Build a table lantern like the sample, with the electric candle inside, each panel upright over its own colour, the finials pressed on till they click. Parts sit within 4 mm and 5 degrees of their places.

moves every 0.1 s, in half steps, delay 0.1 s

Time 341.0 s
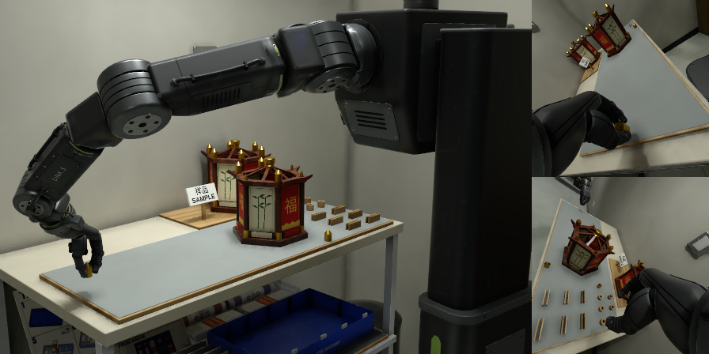C513 R559559678500600500400500492022t512516604i512563606m505536562r492534555l482533550e639507636 L408607537501600500459500409012t512469604i518445606m504445606r492466556l482467550e449525482

L504396571500490500500
L539398572499486502500
L561402572499484502500
L576406572500482500500
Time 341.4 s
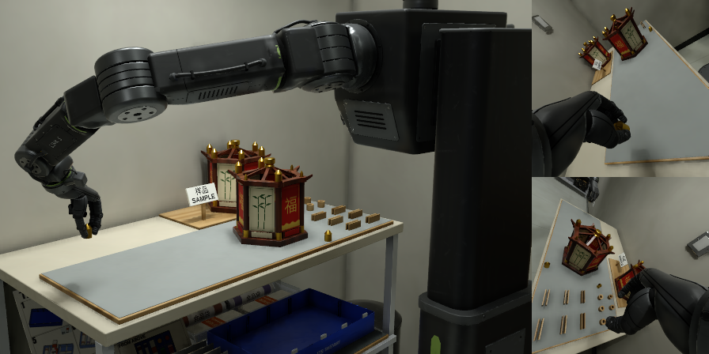C513 R559559678500600500400500492022t512516604i512563606m505536562r492534555l482533550e639507636 L412593547500600499465499406011t513469604i518445606m503444606r492466556l482467550e449519478

L582414574502482499500
L587422577502482499500
L592432582502484499500
L595444585501484498500
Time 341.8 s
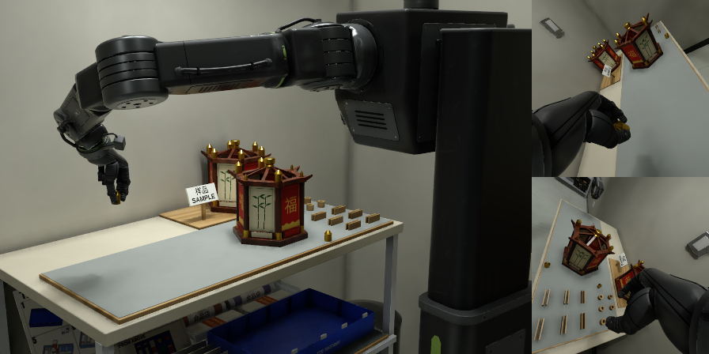C513 R559559678500600500400500492022t512516604i512563606m505536562r492534555l482533550e639507636 L425580560499600500474500403011t513469604i518445606m503444606r492466556l482467550e450515475

L599456588501482498500e486490529
L600470589501482498500e482490543
L604480592502482499500
L604490592502482499500
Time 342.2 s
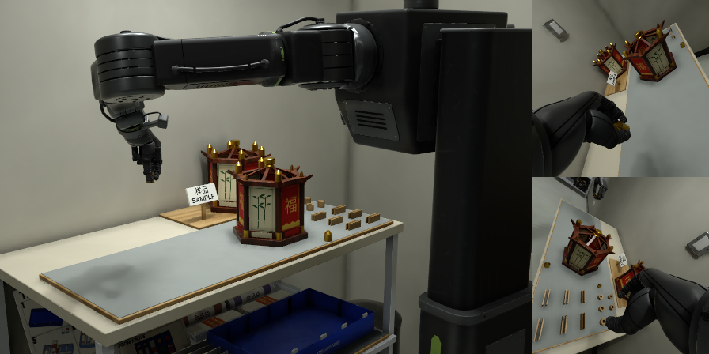C513 R559559678500600500400500492022t512516604i512563606m505536562r492534555l482533550e639507636 L441574574500600499484499401011t513469604i518445606m503444606r492466556l482467550e448514480

L604494592502482501500
L604498592502482501500
L606500592502484501500
L606500592502484499500
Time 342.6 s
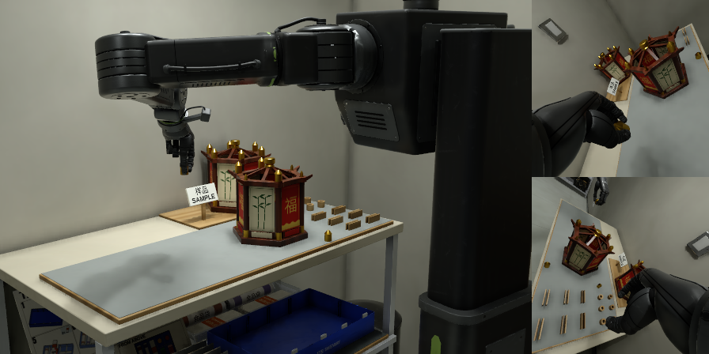C513 R559559678500600500400500492022t512516604i512563606m505536562r492534555l482533550e639507636 L460574591499600499495499400011t513469604i518445606m503444606r492466556l482467550e445514494

L606502592502484499500
L604502592501484498500
L600504589502484501500e512516627
L596504584502484501500e519514623
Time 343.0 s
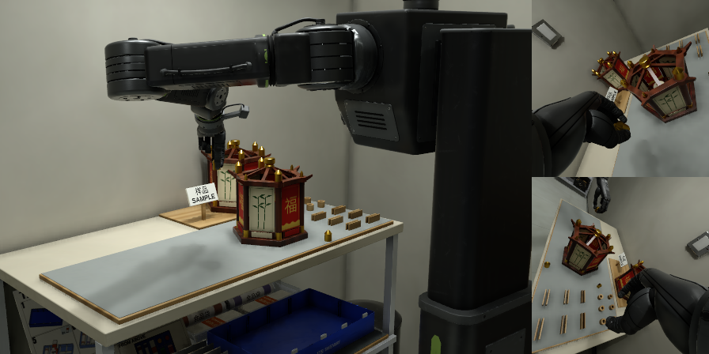C513 R559559678500600500400500492022t512516604i512563606m505536562r492534555l482533550e639507636 L476574607500600499504499400011t513469604i518445606m503444606r492466556l482467550e445517513

L582506572502486501500
L563510552
L539512531502494501500
L519508513
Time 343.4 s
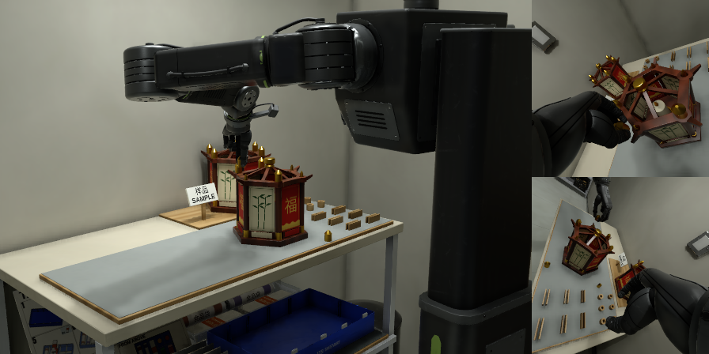C513 R559559678500600500400500492022t512516604i512563606m505536562r492534555l482533550e639507636 L486576615500600500509500400011t513469604i518445606m503444606r492466556l482467550e448519528

hold
hold
hold
hold
hold
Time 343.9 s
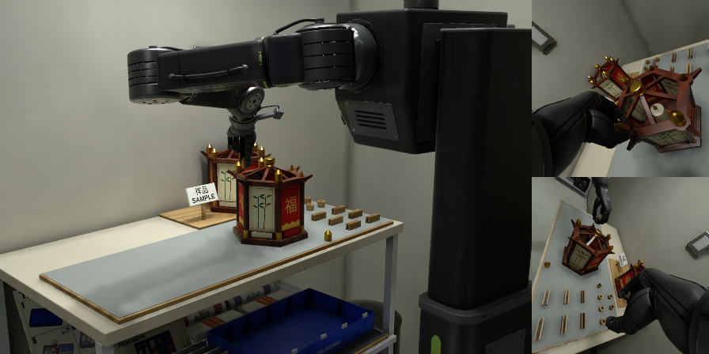C513 R559559678500600500400500492022t512516604i512563606m505536562r492534555l482533550e639507636 L487576616500600500509500400011t513469604i518445606m503444606r492466556l482467550e448520529

hold
hold
hold
L499500496
L497500495
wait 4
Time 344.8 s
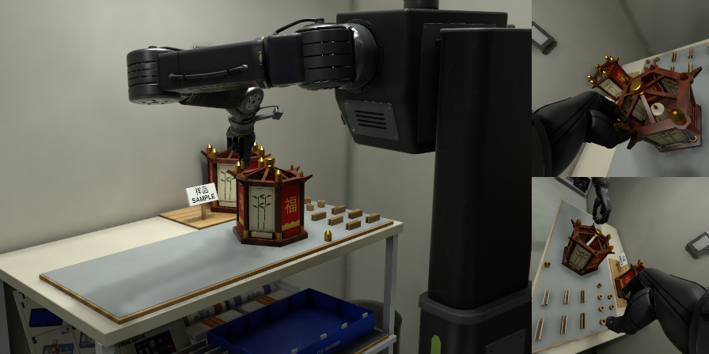C513 R559559678500600500400500492022t512516604i512563606m505536562r492534555l482533550e639507636 L486576616500600500509500400011t513469604i518445606m503444606r492466556l482467550e448520529

L501506498
L501512498
L501518498
L501520498
L501520496
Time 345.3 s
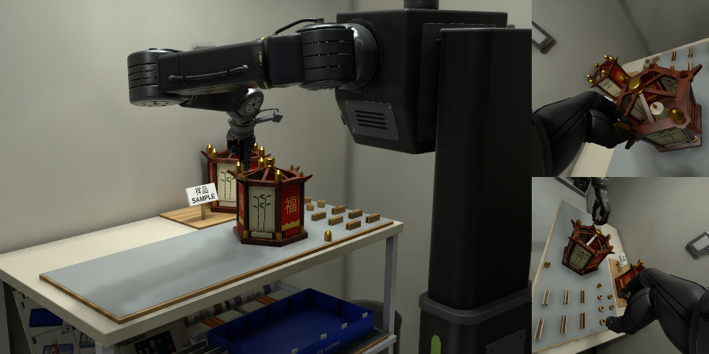C513 R559559678500600500400500492022t512516604i512563606m505536562r492534555l482533550e639507636 L486579616500600500509500400011t513469604i518445606m503444606r492466556l482467550e448521529

L501520496
L501520496
L501520498
hold
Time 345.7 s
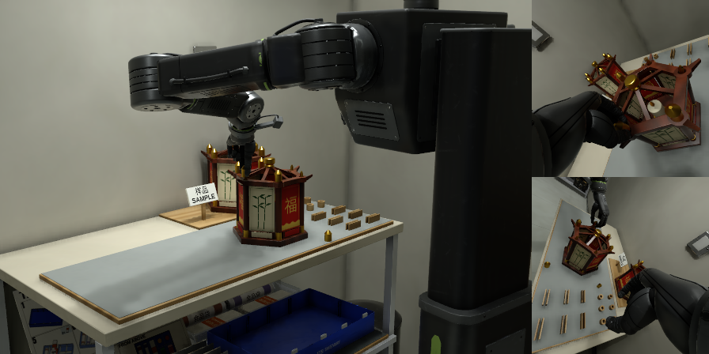C513 R559559678500600500400500492022t512516604i512563606m505536562r492534555l482533550e639507636 L487583616500600500509500400011t513469604i518445606m503444606r492466556l482467550e449523529

hold
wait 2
Ri500501500m500500501
Rt500494501i501507501m500501510
Rt500485501i503516501m499510527
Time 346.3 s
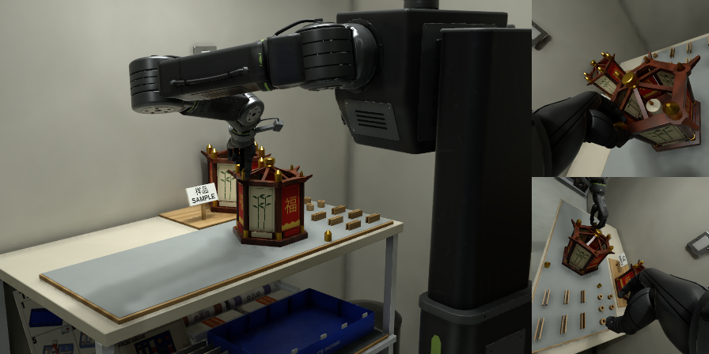C513 R559559678500600500400500492022t512515604i512564606m505536563r492534555l482533550e639507636 L487583616500600500509500400011t513469604i518445606m503444606r492466556l482467550e449524529

Rt501478499i506521499m498535539
Rt501480498i505517498m500546532
Ri505510498m501541514
Rm502523502
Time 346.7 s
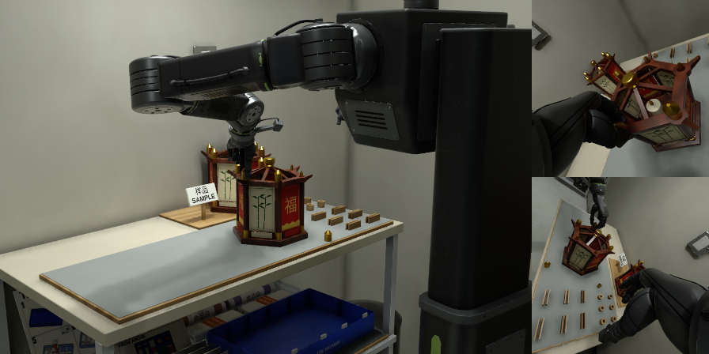C513 R559559678500600500400500492076t513492604i518587605m504574606r492534555l482533550e639507636 L487583616500600500509500400011t513469604i518445606m503444606r492466556l482467550e449524529

Rm501510499
hold
hold
R489510495502502501500t500505501i500492501m500495500 Lt499501500m500501500
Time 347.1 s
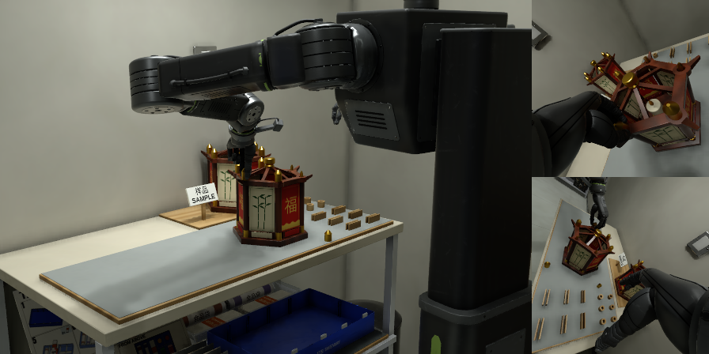C513 R559559678500600500400500492081t513490603i520589604m505590606r492534555l482533550e639507636 L487583616500600500509500400011t513469604i518445606m503444606r492466556l482467550e449524529

R475526493502504501500t500511501i500486501m500489500 Lt501500500m500501500
R455548492500508500500t500514501i500487501m500489500 Lt500501500i500499500m500499500
R439564490500510500500t500512500i500489500m500489500 L499498498t500501500i500498500m500498500
R425578488500514500500t500511500i500489500m500488500 L499482498t500502500i500497500m500497500
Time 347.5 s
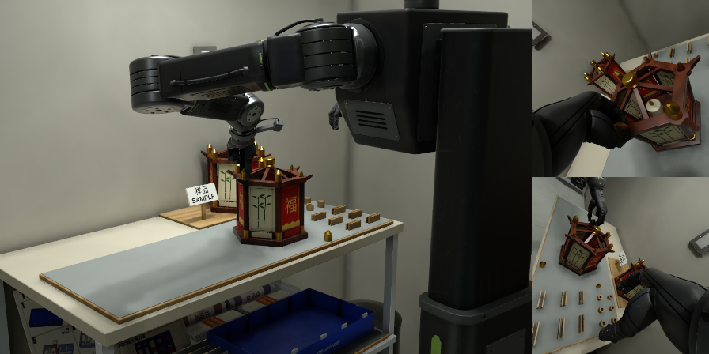C513 R553565678500600500400500495059t513504605i520574606m505577606r492534555l482533550e635509637 L487583616499600500509500400014t513470604i518444606m503443606r492466556l482467550e449524529

R417588486500514500500t500512500i500490500m500488500 L499462496t500503500i500496500m500497500
R413592485502516501500t500506500i500496500m500489500e422528521 L499436496t500511500i500492500m500492499e493464496
R413594483502518501500t500504500i500496500m500495500e414530520 L495422488498502499500t500512500i501494500m501494499e490454489
R413594485502520501500t500503500m500497500e411532516 L476422465500504500500i501498500m502498500e484450460
